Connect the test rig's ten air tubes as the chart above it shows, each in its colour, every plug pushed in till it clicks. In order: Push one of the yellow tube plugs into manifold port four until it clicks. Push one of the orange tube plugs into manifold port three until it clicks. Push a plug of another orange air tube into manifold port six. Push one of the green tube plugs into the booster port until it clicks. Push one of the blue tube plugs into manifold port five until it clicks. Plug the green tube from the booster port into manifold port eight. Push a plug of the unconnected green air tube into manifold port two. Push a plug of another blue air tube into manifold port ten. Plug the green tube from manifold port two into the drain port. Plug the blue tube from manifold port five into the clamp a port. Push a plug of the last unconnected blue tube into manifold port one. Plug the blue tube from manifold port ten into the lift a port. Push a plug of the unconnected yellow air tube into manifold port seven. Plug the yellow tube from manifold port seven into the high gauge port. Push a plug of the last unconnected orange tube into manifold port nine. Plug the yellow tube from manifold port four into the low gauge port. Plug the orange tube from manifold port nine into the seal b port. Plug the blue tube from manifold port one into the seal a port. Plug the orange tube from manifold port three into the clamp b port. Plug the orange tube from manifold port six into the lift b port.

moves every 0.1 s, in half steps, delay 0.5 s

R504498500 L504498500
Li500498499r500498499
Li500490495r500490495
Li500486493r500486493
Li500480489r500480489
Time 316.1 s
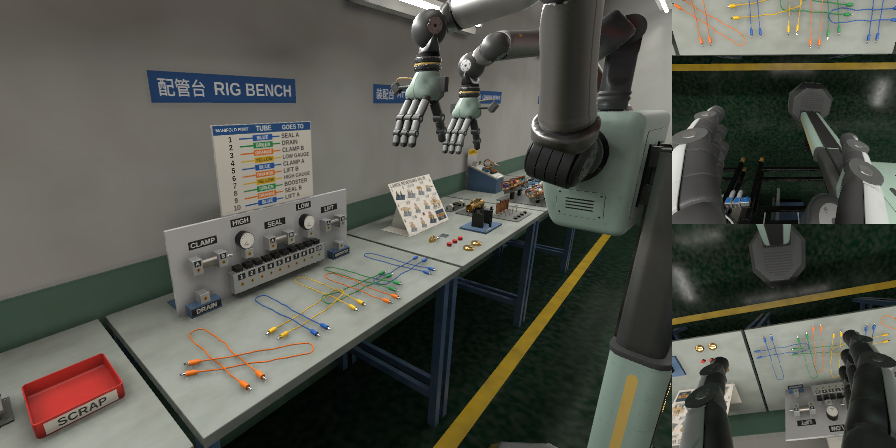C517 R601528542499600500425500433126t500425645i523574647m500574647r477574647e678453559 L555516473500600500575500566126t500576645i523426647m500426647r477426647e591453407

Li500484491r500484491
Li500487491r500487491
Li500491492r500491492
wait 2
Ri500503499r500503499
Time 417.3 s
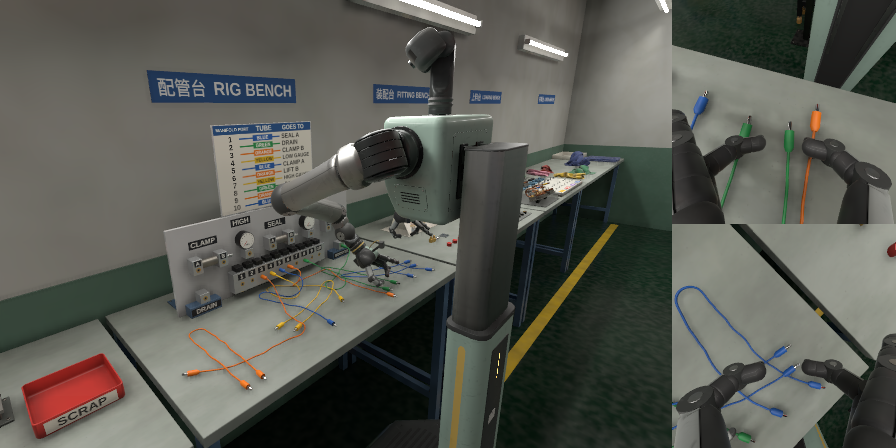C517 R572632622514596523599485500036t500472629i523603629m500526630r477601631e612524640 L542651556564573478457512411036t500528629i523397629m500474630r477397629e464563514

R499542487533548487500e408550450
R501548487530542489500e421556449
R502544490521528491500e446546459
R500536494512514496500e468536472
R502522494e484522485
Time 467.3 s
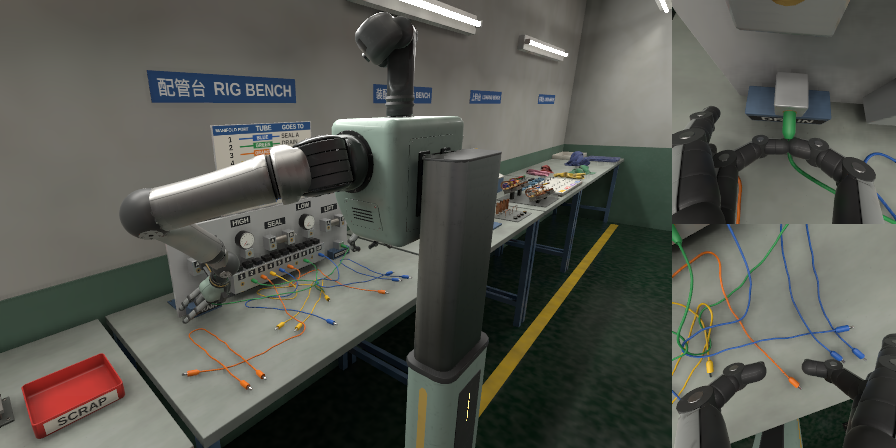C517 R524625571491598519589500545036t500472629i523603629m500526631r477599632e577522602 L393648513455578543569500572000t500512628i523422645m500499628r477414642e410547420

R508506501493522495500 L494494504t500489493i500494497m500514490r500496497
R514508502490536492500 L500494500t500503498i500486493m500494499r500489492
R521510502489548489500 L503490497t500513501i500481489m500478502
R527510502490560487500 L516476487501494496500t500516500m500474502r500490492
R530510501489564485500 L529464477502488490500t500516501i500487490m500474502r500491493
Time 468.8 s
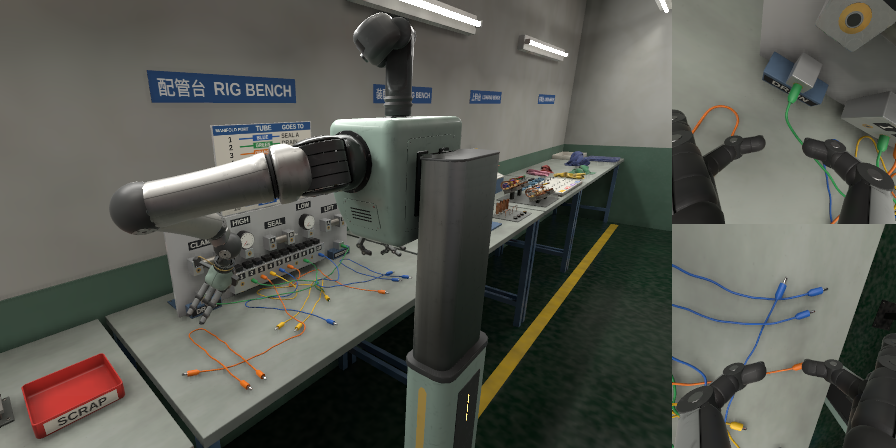C517 R536632573525597497584477451036t500472629i523603629m500526631r477599632e574525603 L405638505468589534530476592037t500528628i523397629m500474630r477397629e409543414

R531530504516556465500e459526494 L562496495486438464500e498506547
R531534504519554464500e462540493 L566498496483436467500e497504544
R530542501521550465500e463548490 L568498497480436470500e496492552
R525546502519542469500 L570498498479438472500e497482555
R522544500513528479500 L570500498476438475500e499482556
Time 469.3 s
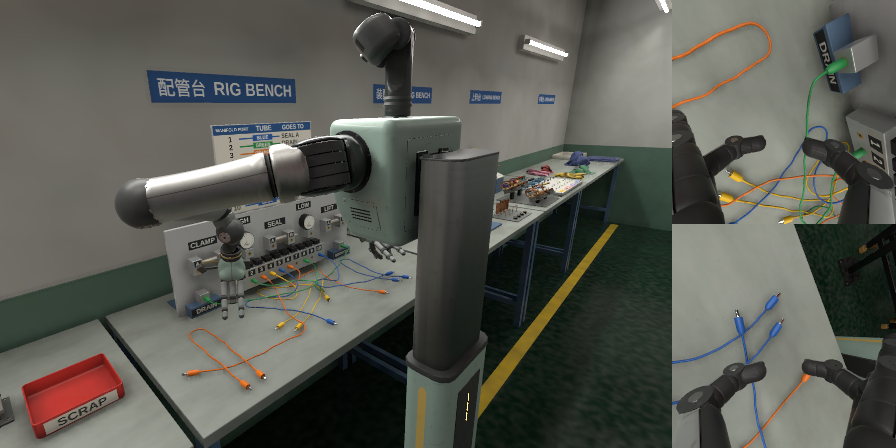C517 R545637573544588483535466413036t500472629i523603629m500526631r477599632e567527602 L419635502489597520467478592036t500528629i523397629m500474630r477397629e408542421

R515538500506512490500 L572502497473438476500e502488555
R509522499 L574504498470438477500e504486560
R503508497500500500500 L578506499467438480500e507500557
L580508500464440483500e512522555
L582512501461440484500e515524554
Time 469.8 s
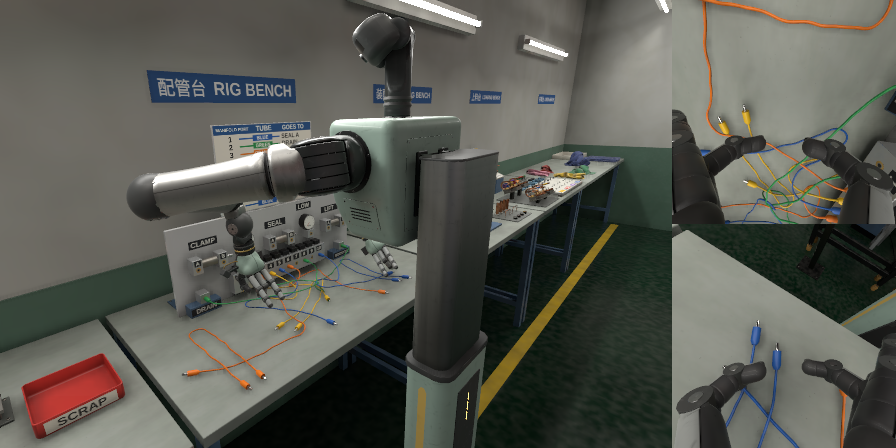C517 R552647574559575471480479404036t500472629i523603629m500526631r477599632e557538600 L437634501511599504419507558036t500528629i523397629m500474630r477397629e408541433

L584516501460442486500e518524557
L585520502457444489500
L587524503454446490500
L585528504454448492500
L579536502455452495500
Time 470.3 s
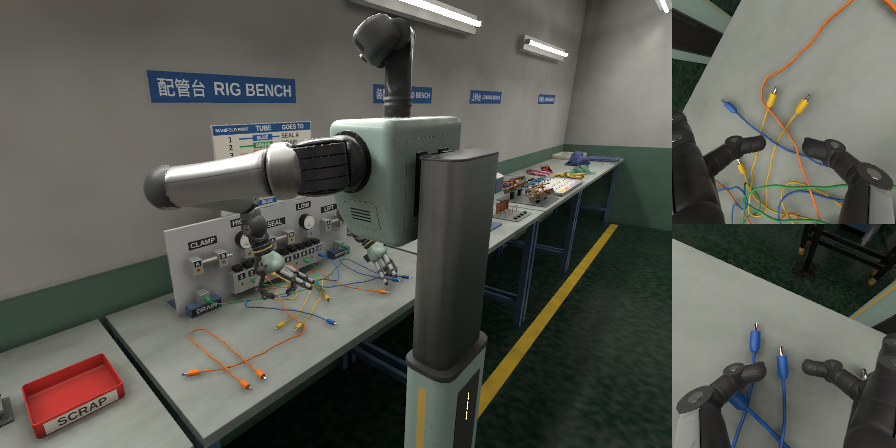C517 R554653574561573469473482405036t500472629i523603629m500526631r477599632e555542599 L457636501532594488405532498036t500528629i523397629m500474630r477397629e409540447

L568542502458458498500e536540549
L549546500470474499500e530526542
R501498498 L526542500489490500500e521522523
L512526496
hold
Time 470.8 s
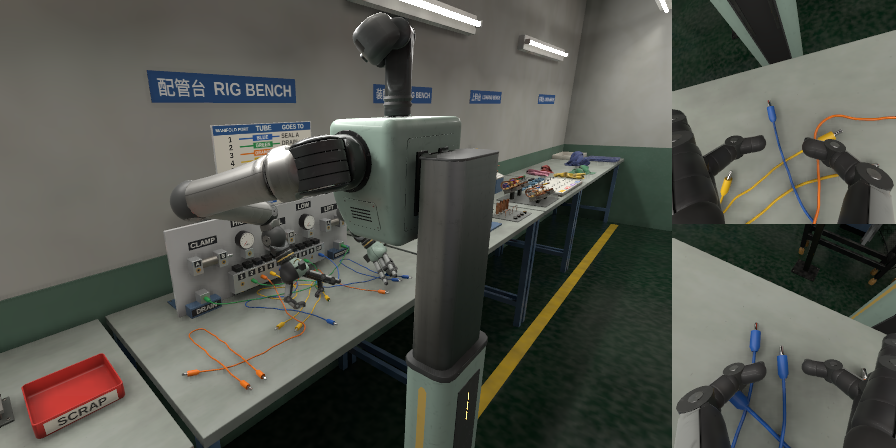C517 R554653574561573469474482405036t500472629i523603629m500526631r477599632e555542599 L481642502552581473426527439036t500528629i523397629m500474630r477397629e416552461

hold
hold
hold
L501504496t500496500m500501500
L502508494t500493500m500504500
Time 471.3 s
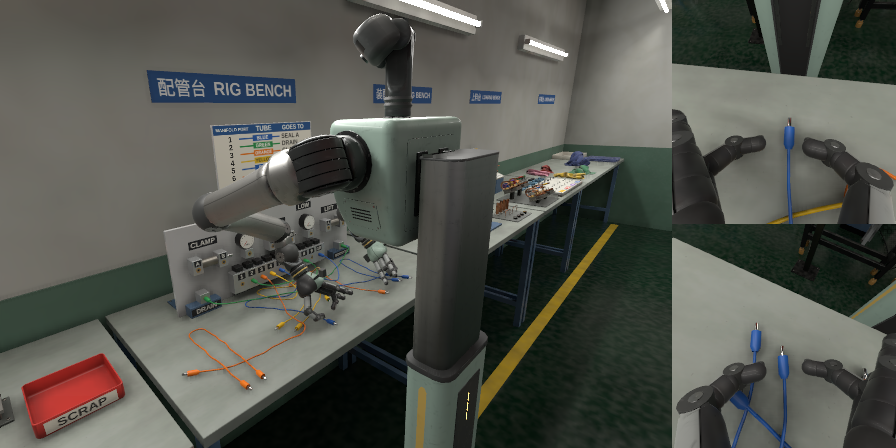C517 R554653574561573469474482405036t500472629i523603629m500526631r477599632e555542599 L492652502559574467441511420036t500528629i523397629m500474630r477397629e423560469

L502514494
L501516496501498498500t500496500m500504500
L500518496t500498500m500504500
L500516496500500500500m500504500
L501512498t500498500m500504501
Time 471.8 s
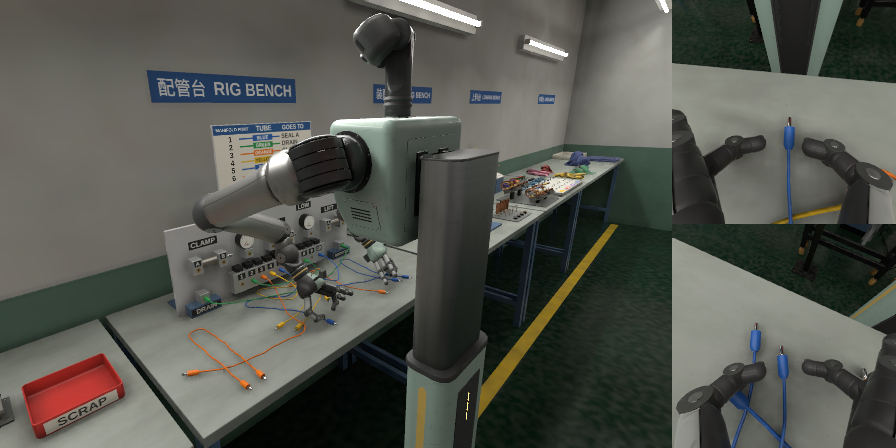C517 R554653574561573469473482405036t500472629i523603629m500526631r477599632e555542599 L492653502559574467440512421035t500527629i523397629m500474630r477397629e423560469

L501508498t500497500m500504501
L501506498t500497500m500505500
Lt500497500m500505500
Lt500497501m500505500
L501502498t500497500m500505500
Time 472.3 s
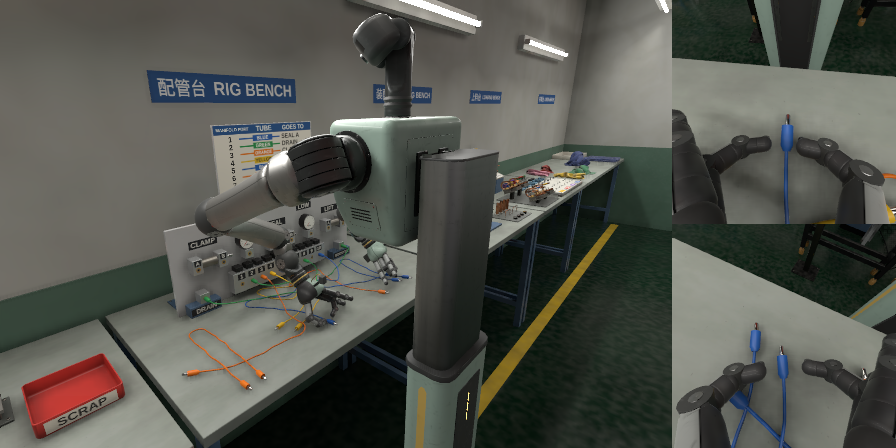C517 R554653574561573469474482405036t500472629i523603629m500526631r477599632e555542599 L492658501559574467441512420024t500522629i523397629m500480630r477397629e424563469

Lt500497501m500505500
Lt500497500m500505500
Lt500501500m500501499
Lt500495497i500502502m500510494r500502502
L501504498t500489493i500505504m500519486r500505504
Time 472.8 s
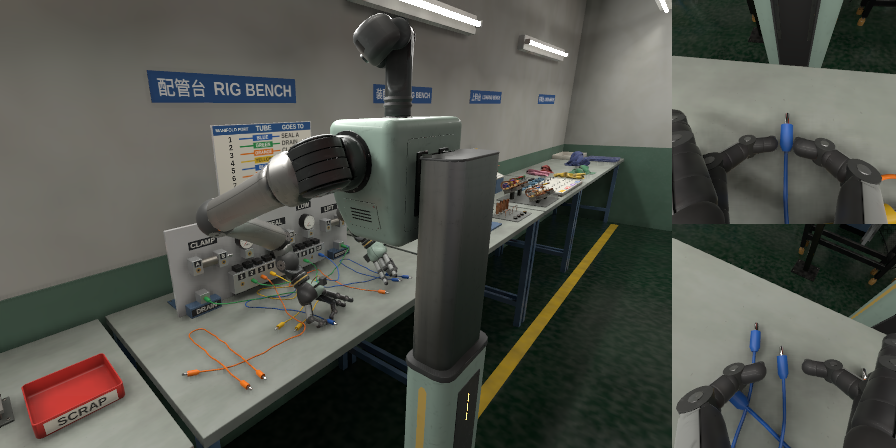C517 R554653574561573469474482405036t500472629i523603629m500526631r477599632e555542599 L492658501559574467441512420014t500518629i523397629m500487631r477397629e425564469

Lt500485490i500508507m500524481r500506505
Lt500485491m500524482r500506505
Lt500484491i500506505m500525482r500506505
Li500507505m500525481r500506505
L501502498r500506505
